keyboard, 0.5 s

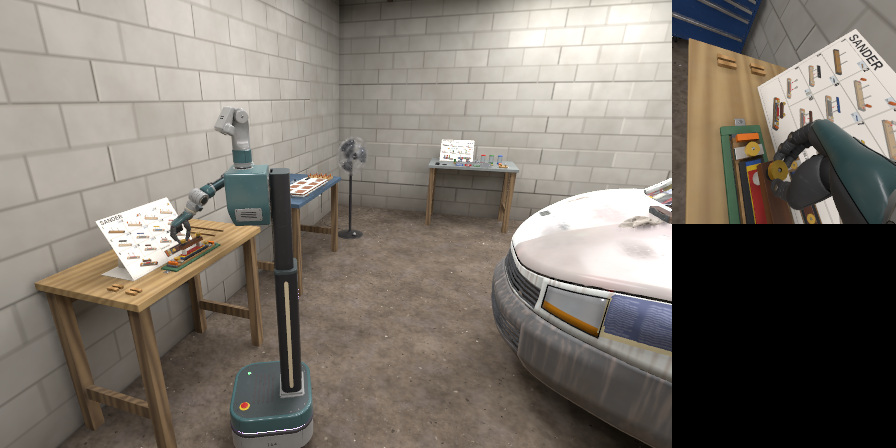R -750 654 1636, 1 100 -1, -87 1 -50, 18, tips 13 28 124, 24 62 125, 7 61 126, -10 43 56, -22 42 51. Base. Camera 768, 0 33 94, 100 0 0

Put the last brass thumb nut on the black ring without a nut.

> w1 i1 e50 x15 thumb 1 0 1
